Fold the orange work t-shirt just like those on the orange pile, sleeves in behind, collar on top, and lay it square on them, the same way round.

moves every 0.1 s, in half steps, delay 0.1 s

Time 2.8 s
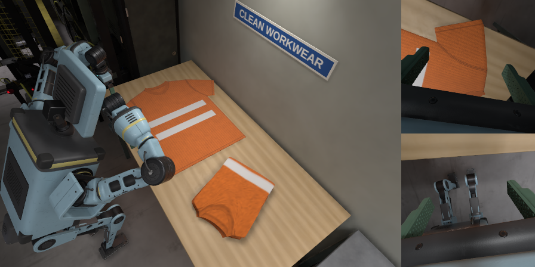C551 R422716413500600500568500427110e469685357 L383716492500600500432500573110e314685516

hold
B500500494
B500500479
B500500462
B500500452
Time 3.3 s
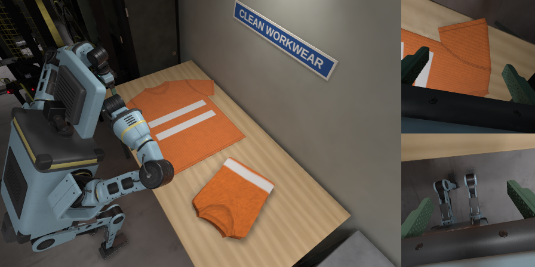C551 R424716408500600500564500423110e468685349 L389716489500600500436500577110e322685517

B500500454
B500500466
B500500485
hold
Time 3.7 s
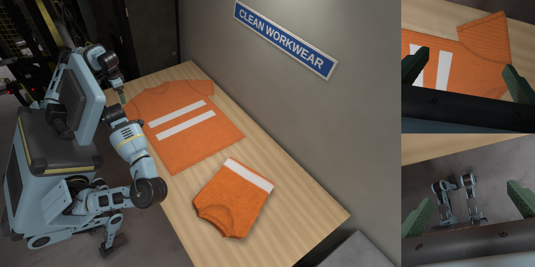C551 R426716399500600500555500417110e464685336 L400716483500600500444500583110e336685518

hold
R511504503500510500497 L501504509500510500497 B500500499
R521508504500518500494 L501508518500518500494
R526508508500524500500 L501510525500524500500
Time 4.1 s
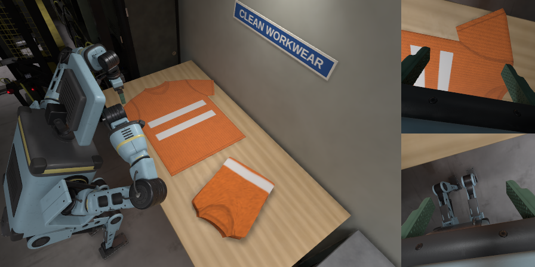C551 R428717399500600500550500413104e464686335 L400717485500600500450500587104e336687519

R528508509500526500496 L500510528500526500496
R530510508500528500500 L499510531500528500500
R533512509500530500496 L502510531500530500496
R534514510500532500500e500502493 L500512532500532500500
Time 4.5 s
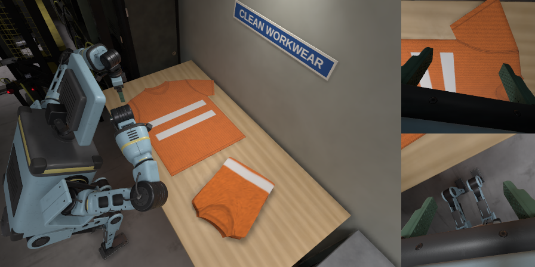C551 R435719401500600500530500405096e465688334 L400719491500600500470500595096e335691521

R537514511500534500496 L501514534500534500496
R538512510500536500500 L501514537500536500500
R538514510500536500495 L501514537500536500495
R539514512502536499500 L501514537500536500500e488514507
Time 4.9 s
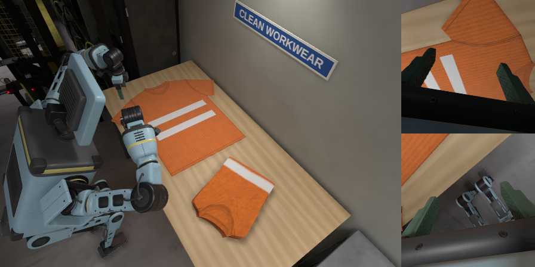C551 R443722404499600500504500400087e465689333 L400722499500600500496500600087e333695523

R539514512500536500496 L502514538500536500496e487510505
R539512512499538498500 L502514538500538500500
R539514512499538498495 L500514539500538500495
R542514512502538499500e500500500 L500514539502538499500
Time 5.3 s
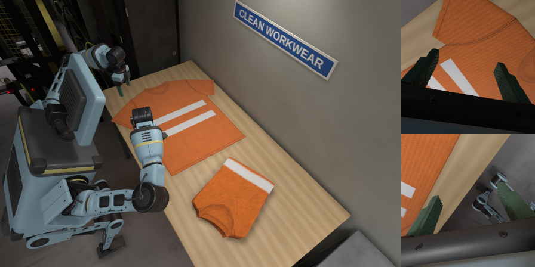C551 R452725406500600500476500403078e466690333 L400725507500600499524501597078e331698524

R541514511500538500496 L502514538502538499496
R540512509500536500500 L501514537500536500500
R539514512500536500496 L501514537500536500496
R538514513500536500500 L501514537500536500500
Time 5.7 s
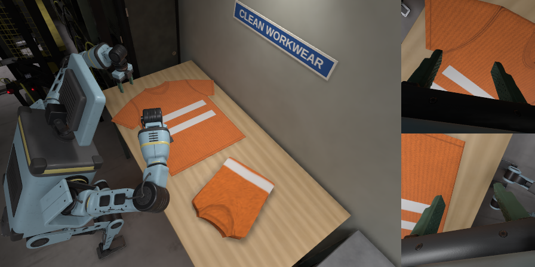C551 R461728409499600500449499414070e466691334 L400728515500600500550500586070e330701526

R537514511502534499496 L501512537500534500496
R536514509501532497500 L500512532500532500500
R533512509499530498497e500498507 L501512530502532499497
R528510509500528500500e499496505 L501512530502530499500
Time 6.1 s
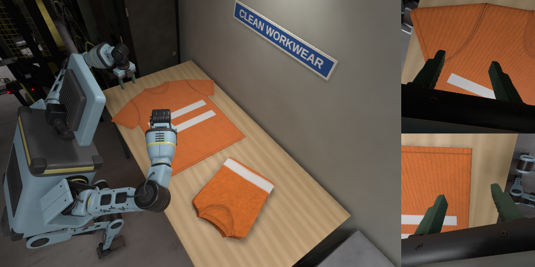C551 R468731411500600500430500429063e467692335 L400731523500600500570500571063e329704526

R528508509500526500497 L501510530500526500497
R527508507500524500500 L501510525500524500500e496500500
R523508507500522500500 L500508521500520500500
R514506504500514500500 L500504512500512500500
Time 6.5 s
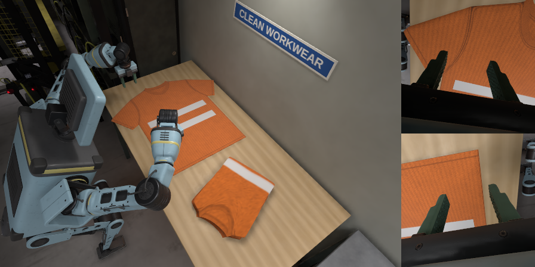C551 R474733413500600500418500443060e467692337 L401733528500600500582500557060e329705527

hold
L500500500
hold
R500500500 L501502502
R506508503 L502510508
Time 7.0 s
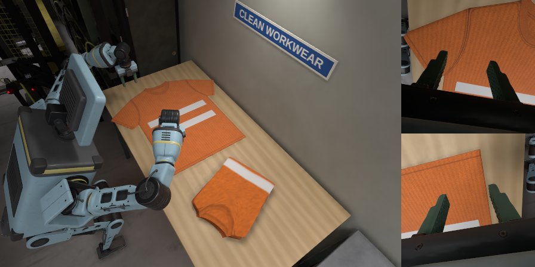C551 R475733413500600500417500445060e467692337 L401733529500600500583500555060e329705527

R516520507 L504520519
R527536510 L508534530
R534548515 L511546538
R540556516 L511558542
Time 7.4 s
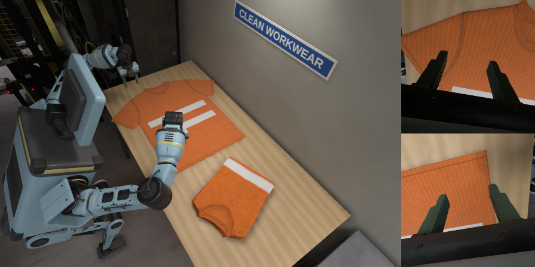C551 R480740415499600500417499445060e468696339 L402740535500600500583501555060e329708527

R540562516 L512562544
R536566514501500497500 L512566540501500497500
R530566512e507526512 L510566533e500520504
R522564510e505522509 L506564526
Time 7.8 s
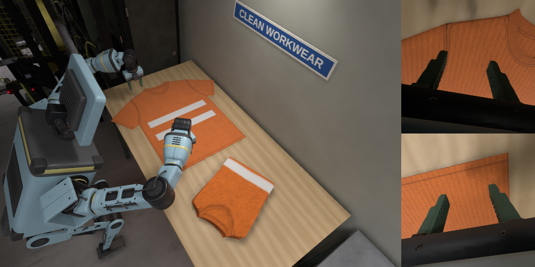C551 R488754418500600500417500445060e470702343 L404755543500600500583500555060e330713528

R517560509 L506560518
R513556506 L504556511
R509552504 L503552510
R505544501 L501544506
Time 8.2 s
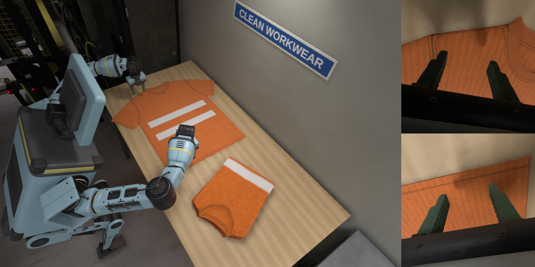C551 R491767420500600500417500445060e471708345 L405767547500600500583500555060e331718528

R505534501 L500534504
R503524501 L501524502
R500516500 L501516502
R500508500 L502508499
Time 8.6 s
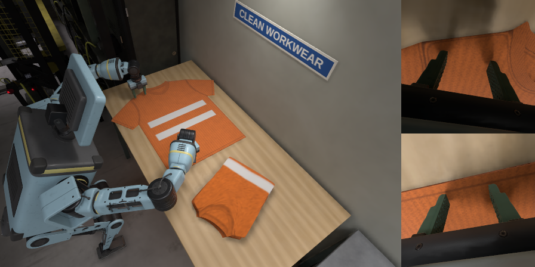C551 R491773420501600500417500445060e472711345 L405773547500600500583500555060e331720528

hold
R500500500 L500500500
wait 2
R500502500 L500504500
R500506500 L500506500
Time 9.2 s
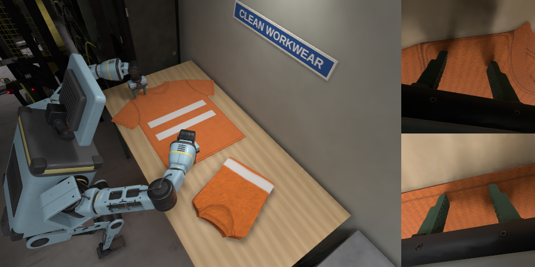C551 R491773420501600500417501445060e472711345 L405773547501600500583500555060e331721528

R500508500 L500506500
R500506500 L500506500
R500506500 L500506500
R500506500 L500506500
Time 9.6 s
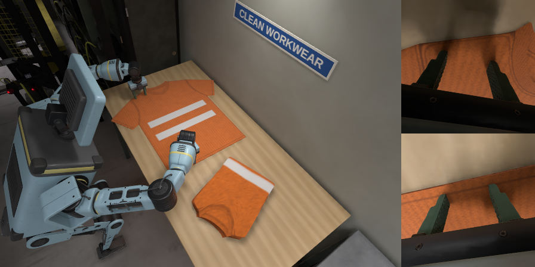C551 R491775420501600500417501445060e472712345 L405775547501600500583500555060e331721528

R500508500 L500506500
R500508500 L500508500
R500508500 L500508500
L500508500
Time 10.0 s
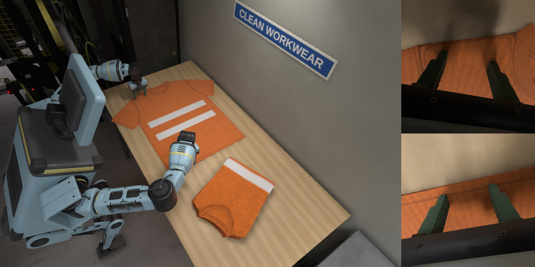C551 R491775420501600500417501445060e472712345 L405776547501600500583499555060e331722528

hold
hold
R500508500500500500493 L500508500500500500493
hold
hold
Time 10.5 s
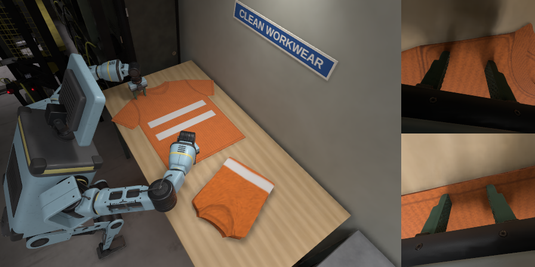C551 R491775420501600500417501445053e472712345 L405776547501600500583499555053e331722528

hold
R500508500500500500494 L500508500501500502494
hold
hold
hold
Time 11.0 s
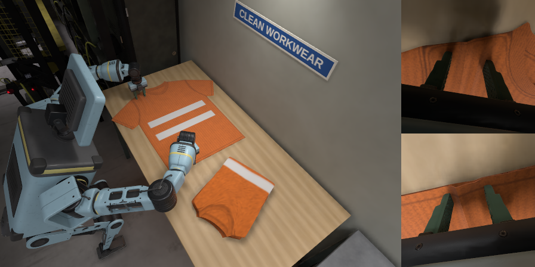C551 R491775420501600500417501445047e472712345 L405776547500600501583499555047e331722528

R500506500498500501493 L500508500498500501493
hold
R503508501 L501508502500500500500
hold
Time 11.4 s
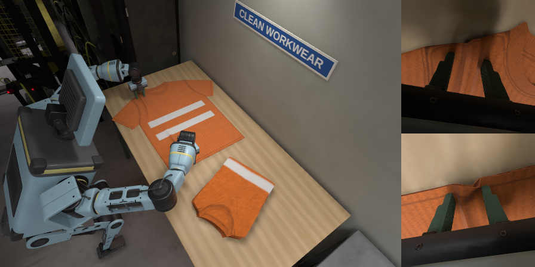C551 R491775420500600500417500445041e472712346 L405776547501600500583499555041e331722528

R500508500500500500494 L500508500500500500494
hold
hold
hold
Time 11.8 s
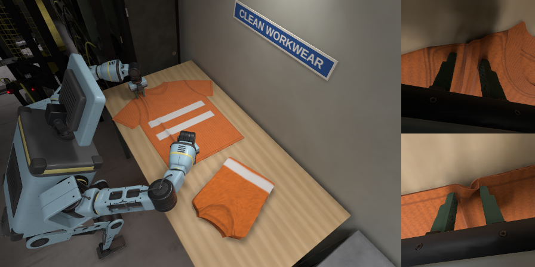C551 R491775420501600500417501445035e472712345 L405776547501600500583499555035e331722528

R500508500500500500494 L500508500500500500494
hold
hold
hold
R502508499498500501494 L501508502499500503494
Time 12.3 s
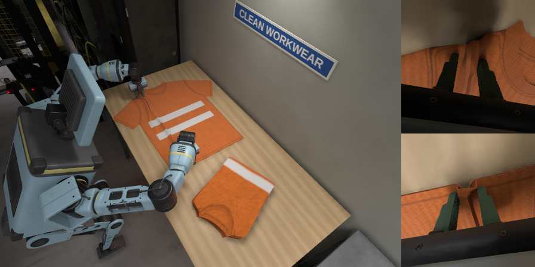C551 R491775420501600500417501445029e472712345 L405776547501600500583499555029e330722528

hold
hold
R500508500500500500500 L498508501500500500500
R500508500500500500494 L498508501500500500494
